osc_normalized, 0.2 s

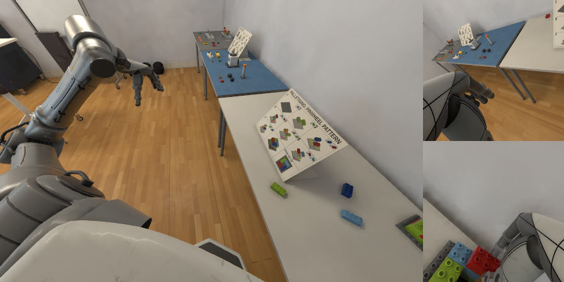R 554 -724 71, 0 -1 -100, 66 -75 1, 13, tips 15 31 134, 17 72 135, 7 49 68, -11 47 60. L 494 458 366, 0 0 -100, -100 0 0, 104, tips 9 10 133, 25 -112 135, 7 -113 135, -11 -113 131. Base. Camera 126 31 667, 61 27 -75, 40 -91 0

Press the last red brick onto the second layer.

[-0.007, -0.015, -0.004, 0.000, 0.000, 0.000, 1.00, 0.000, 0.000, 0.000, 0.000, 0.000, 0.000, 0.000, 0.000, 0.000, 0.000, 0.000, 0.000, 0.000, 0.002, -0.001, 0.000, 0.000, 0.000, -1.00, 0.000, 0.000, 0.000, 0.000, 0.000, 0.000, 0.000, 0.000, 0.000, 0.000, 0.000, 0.000, 0.000, 0.000, 0.000]
